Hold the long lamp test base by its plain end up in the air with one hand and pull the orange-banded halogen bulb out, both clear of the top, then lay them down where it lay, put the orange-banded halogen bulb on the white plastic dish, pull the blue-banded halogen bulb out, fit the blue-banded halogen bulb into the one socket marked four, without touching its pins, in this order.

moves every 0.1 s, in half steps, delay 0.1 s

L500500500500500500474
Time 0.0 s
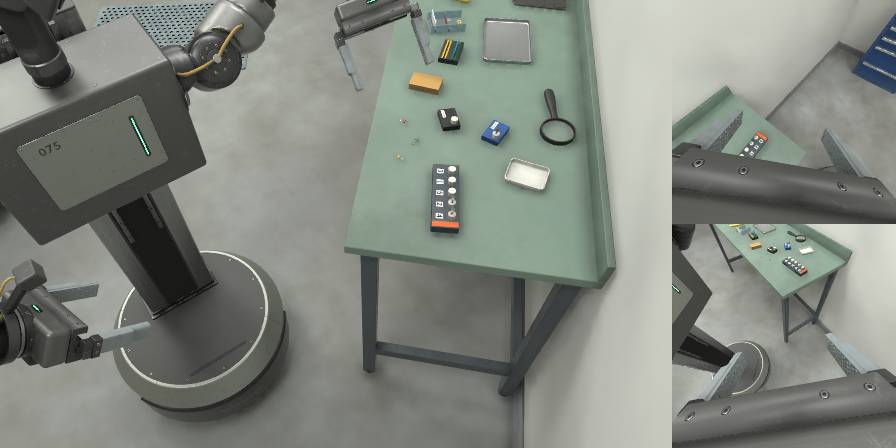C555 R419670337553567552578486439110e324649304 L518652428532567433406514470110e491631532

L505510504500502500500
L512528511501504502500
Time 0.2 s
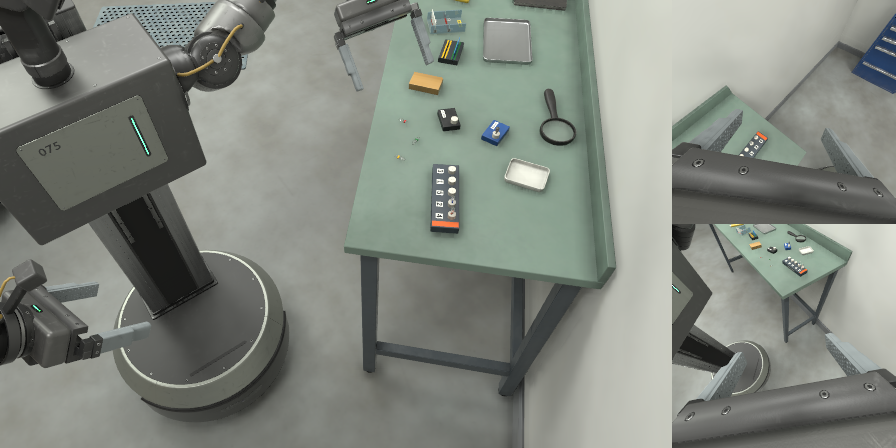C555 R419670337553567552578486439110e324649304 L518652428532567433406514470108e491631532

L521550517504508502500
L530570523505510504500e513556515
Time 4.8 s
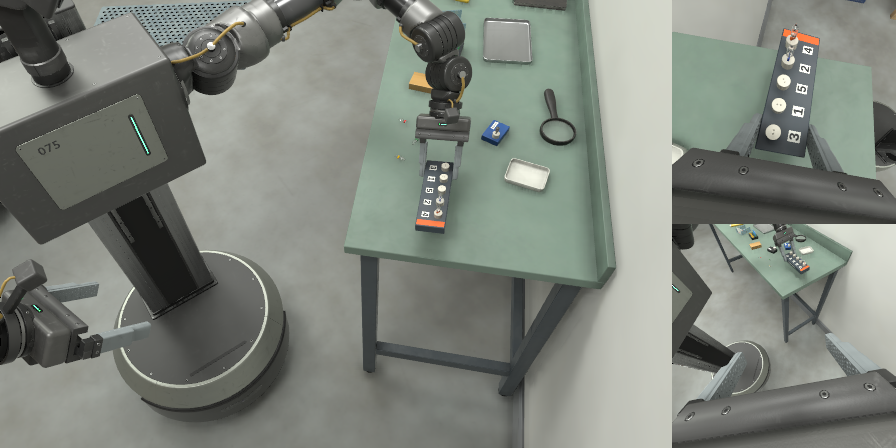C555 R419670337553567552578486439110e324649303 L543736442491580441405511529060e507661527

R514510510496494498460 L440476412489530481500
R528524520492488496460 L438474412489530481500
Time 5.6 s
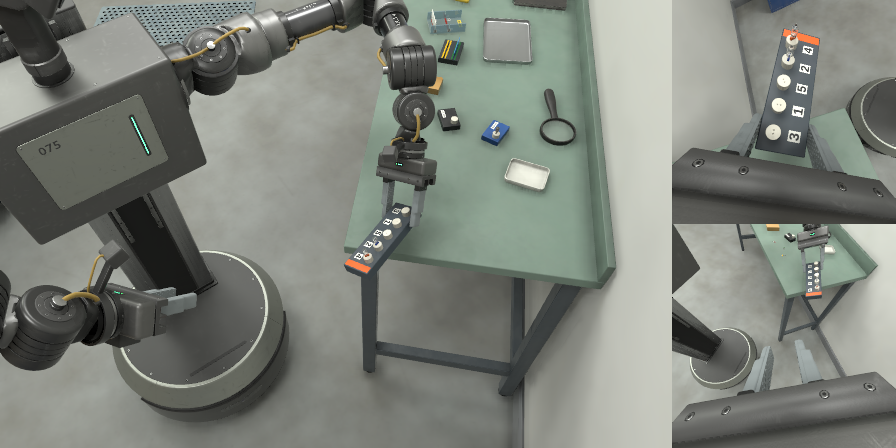C555 R437684349545572554589472463026e343651305 L521728409487577438429537560060e516669514

R573558547480472489500 L437476415490530482500
R573558547480472489500 L440476415489530483500
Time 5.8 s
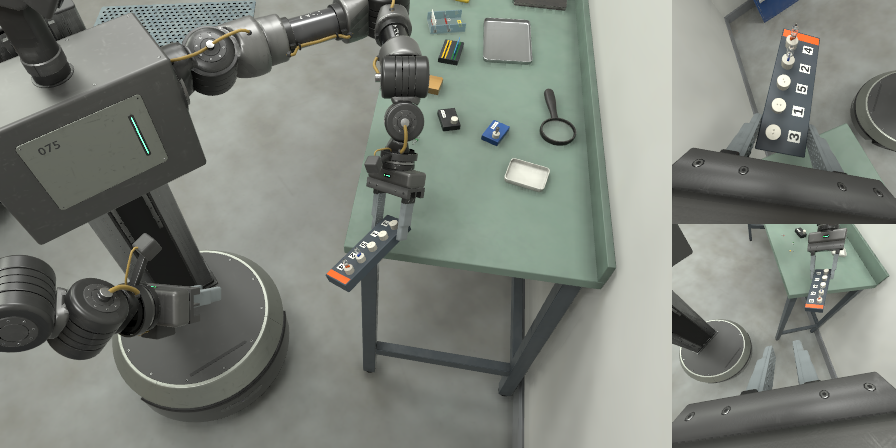C555 R447692355541574553591466478026e357652309 L513725398485576437441544567060e521674503

R571560548482472491500 L438478416489530483500
R570560546484474491500 L441476417489530483500e525518405
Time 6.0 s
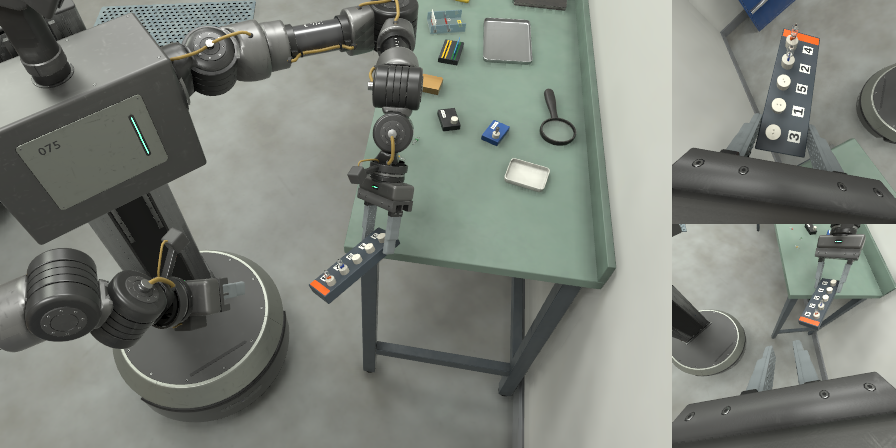C555 R452697359539576553592463486026e362652310 L508724391483575436449549571060e523676499

R561560543487480492500 L446478428493526486500
R551558540488484493500 L453480438492522488500
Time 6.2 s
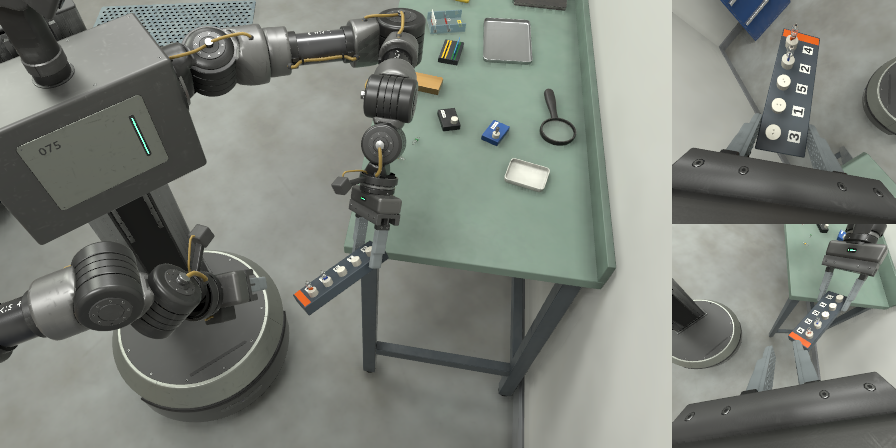C555 R461704365535578552591459499026e374654317 L502721381481575436462554575060e526679485

R535546530 L465484456494516492500
R522534521496496498500 L475488471495510493500
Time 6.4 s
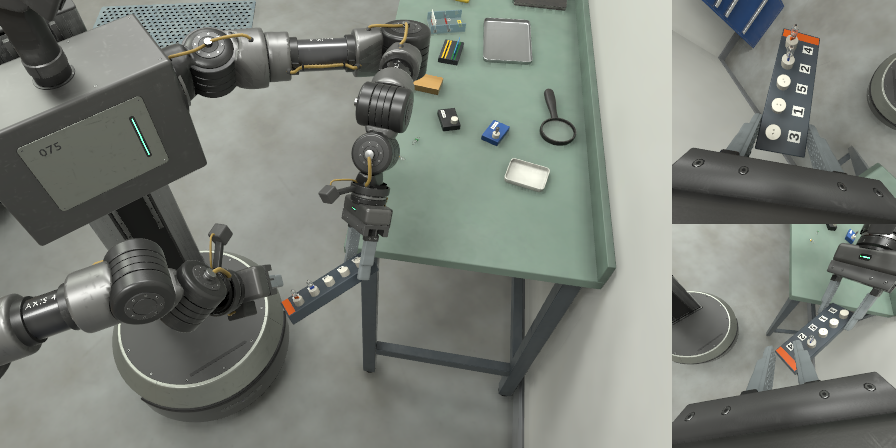C555 R465710368534579551591458503026e379656320 L498720376480574436469557576060e527680478

R510518510 L487492485496506498500
R502506506 L493496493
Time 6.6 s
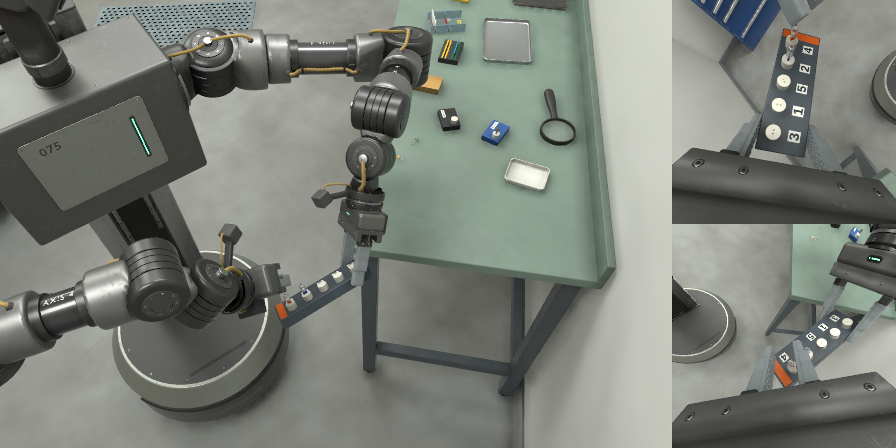C555 R466712369534579551591458504026e380657320 L496720375480574436471558576060e528680477

hold
R498500501
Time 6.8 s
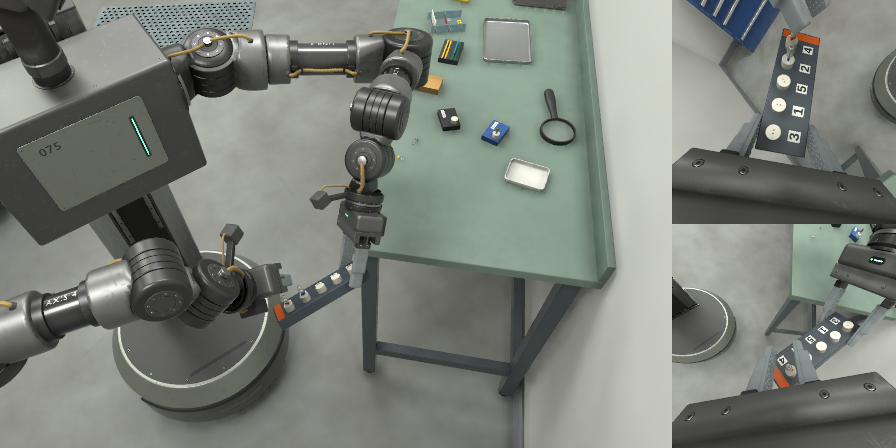C555 R467712370534579551591458504026e381658321 L496720374480574436472558576060e528680476

R500500500
hold
hold
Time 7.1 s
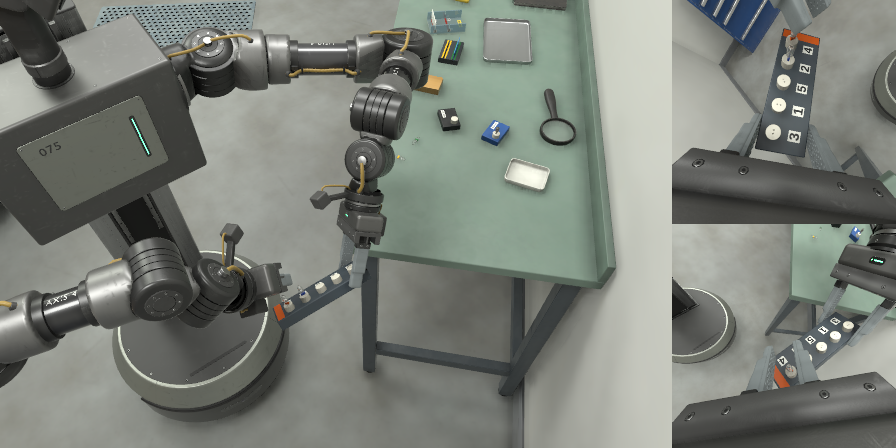C555 R467712370535579551591458504026e381658321 L496720374480574436472558576060e528680476

hold
hold
R497498502 L497494499
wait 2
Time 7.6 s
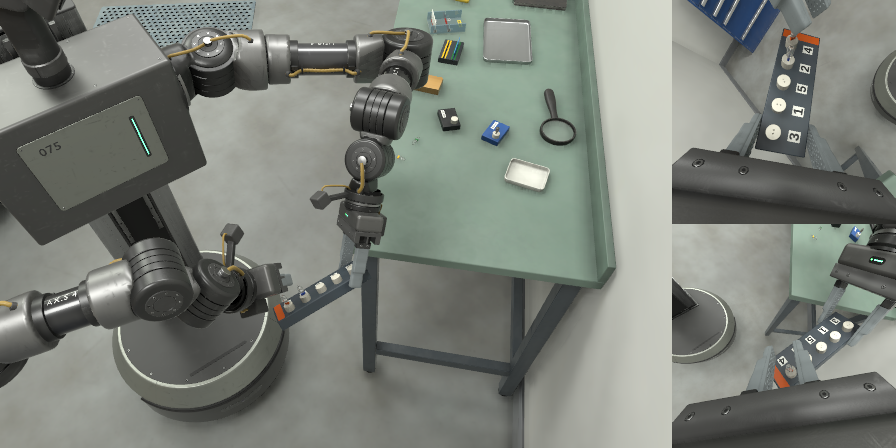C555 R466712370535579551591458504026e381658321 L496719374480574436472558576060e528680476

hold
R507516503500500500491
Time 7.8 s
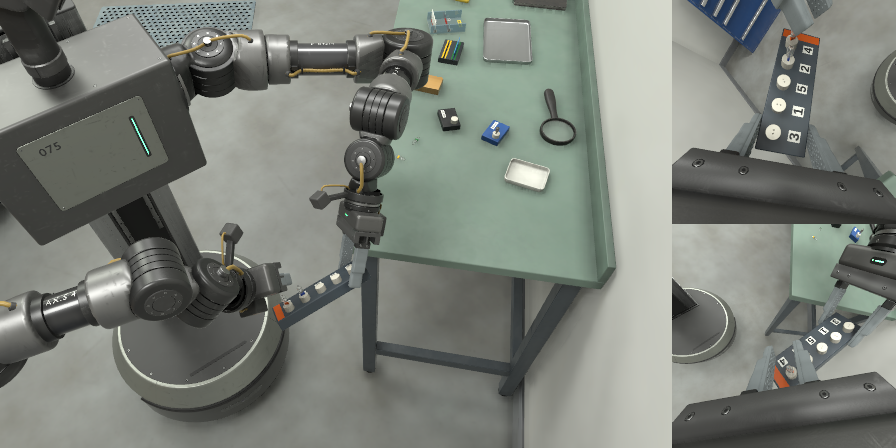C555 R466712370535579551591458504026e381658321 L496719374480574436472558576060e528680476

R515534504
R522544507
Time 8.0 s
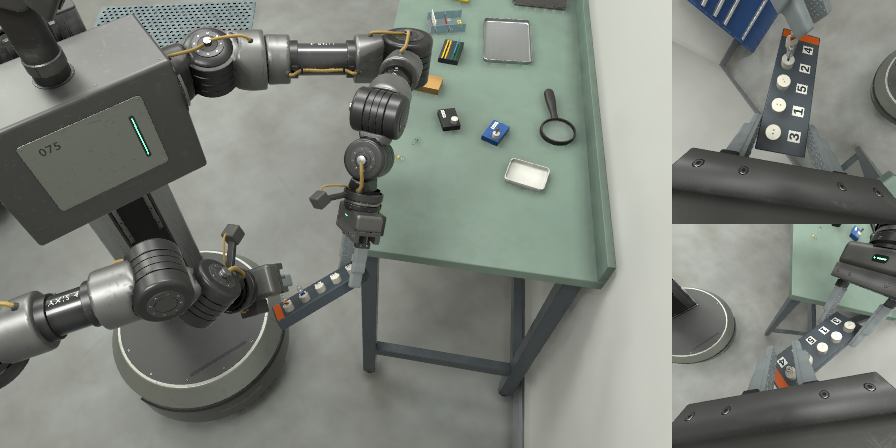C555 R467714370534579551591458504017e381658321 L496719374480574436472558576060e528680475

R521542505500498500500
R513532505
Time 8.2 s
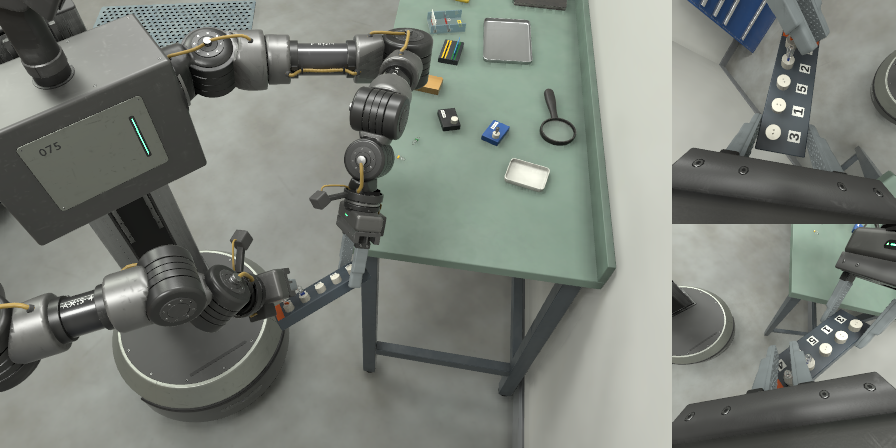C555 R470719371534579551591458504017e383661322 L496719374480574436472558576060e528680475

R507520500
R504508499
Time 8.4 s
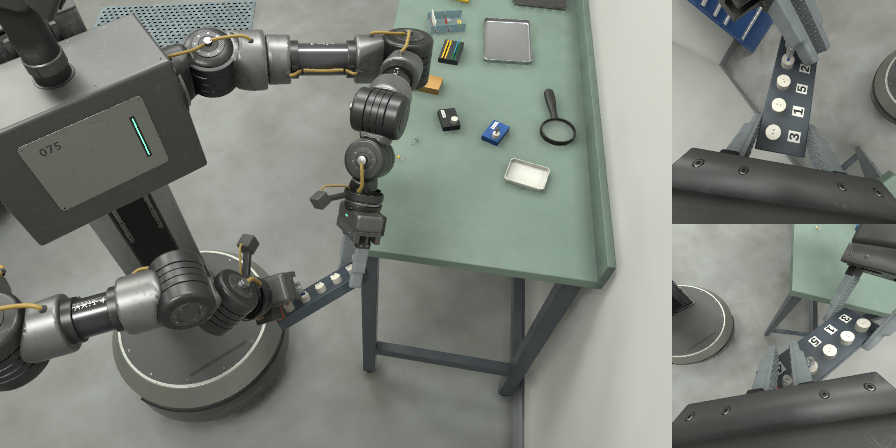C555 R471722371534579551591458505017e385663323 L496719374480574436472558576060e528680475

hold
R498500501
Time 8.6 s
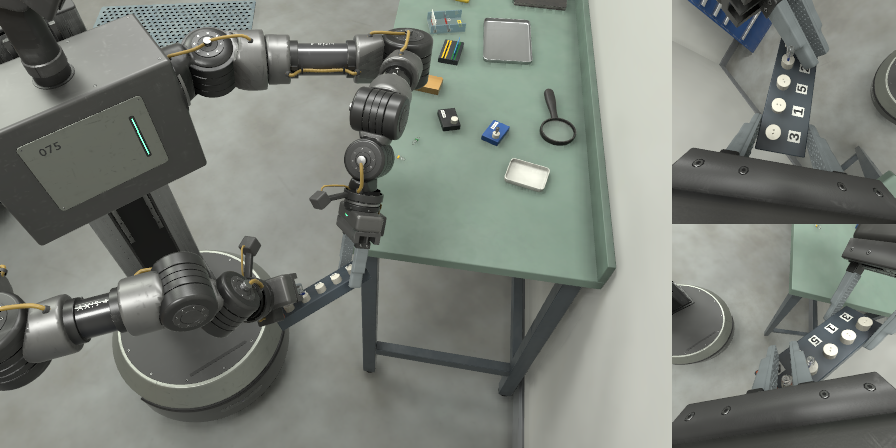C555 R471723371534579551591458505016e386663324 L496719374480574436472558576060e528680475

R498500501500500500483
hold
hold
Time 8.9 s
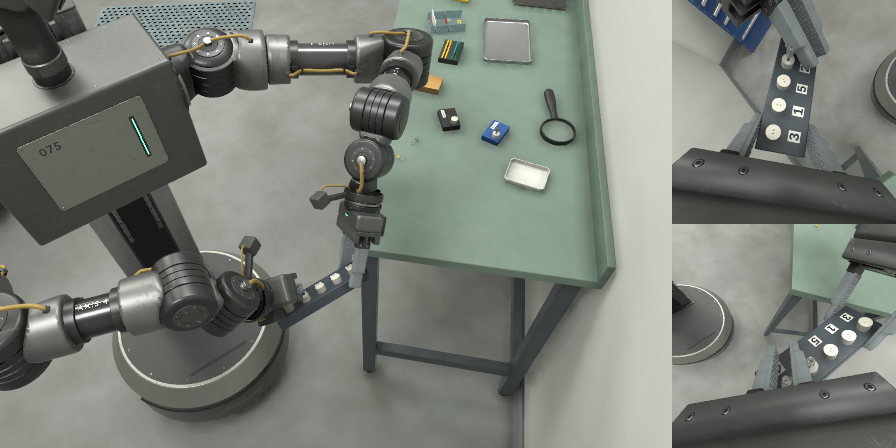C555 R471723371534579551591458505014e386663324 L496719374480574436472558576060e528680475

hold
hold
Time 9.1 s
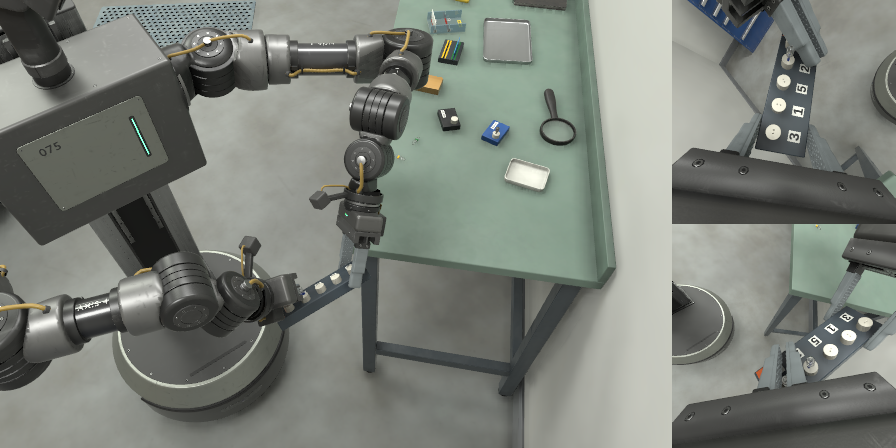C555 R471723371534579551591458505007e386663324 L496719374480574436472558576060e528680475

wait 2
R499500498494504499500
R499500498490506500500
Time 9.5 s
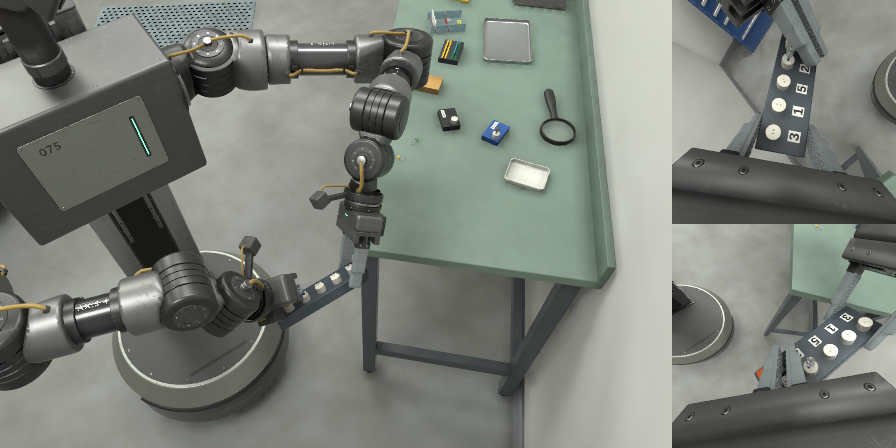C555 R471723371534579551591458505007e386663324 L496719374480574436472558576060e528680475

R499500498484508498500
R499500498483508500500
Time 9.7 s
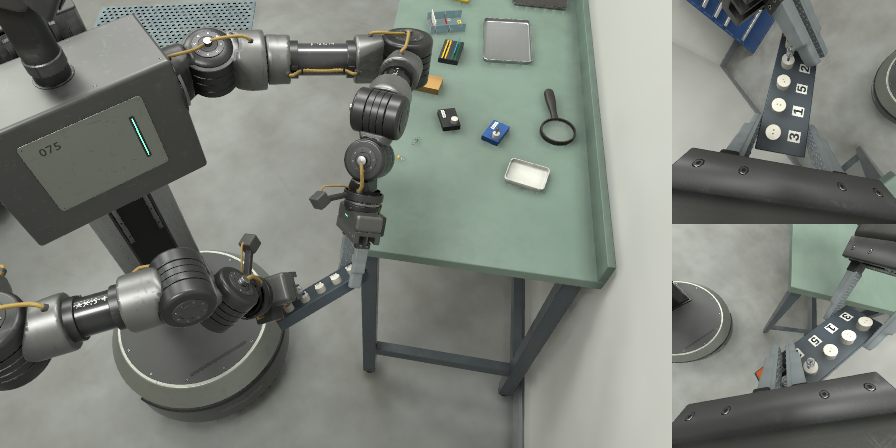C555 R471723371536581546591458505007e386662324 L496719374480574435472559576060e528680476

R501500497480510499500
R499500496480510499500
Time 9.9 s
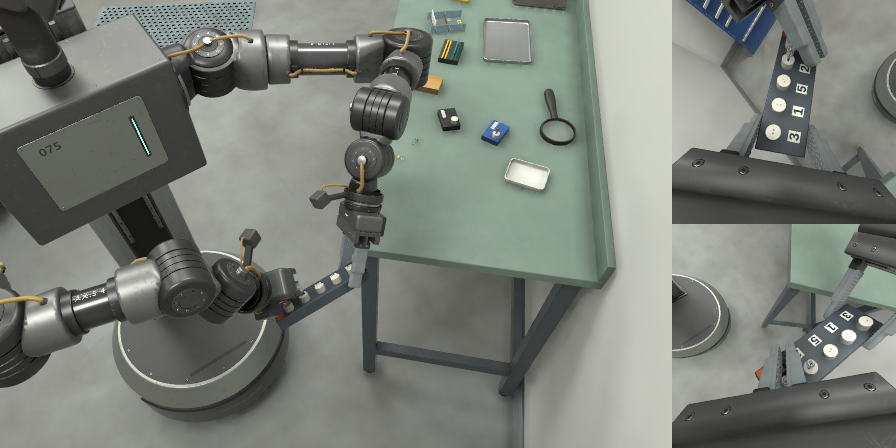C555 R471723371537584540591458505007e386660325 L496719374480574436472559576060e528680476

R498496497483508500500 L498496501501500502500
R494490502487506499500
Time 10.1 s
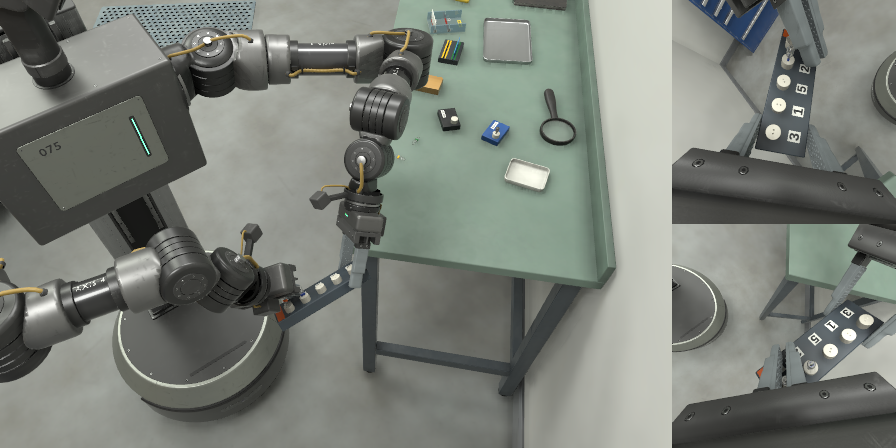C555 R471723370538586533591458504007e387658325 L496719374480574436471558576060e528680475

R488480508
R483468511
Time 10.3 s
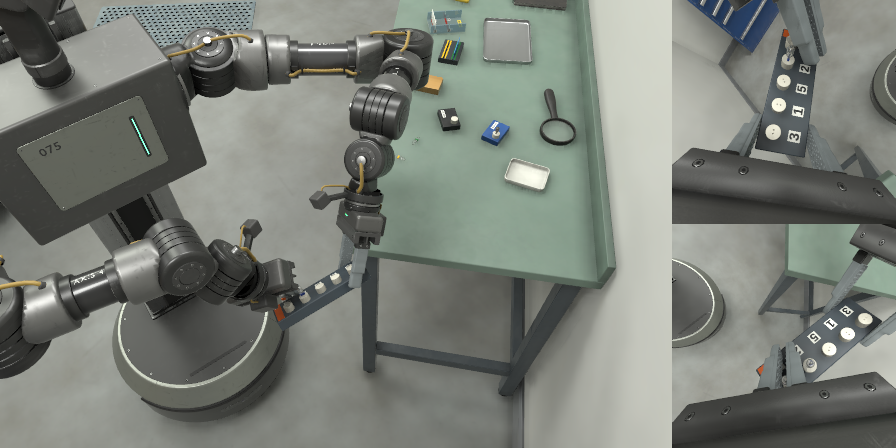C555 R471721371539587530591458504007e387656326 L496719374480574436472558577060e528680475

R478454503
R475446495503498501500
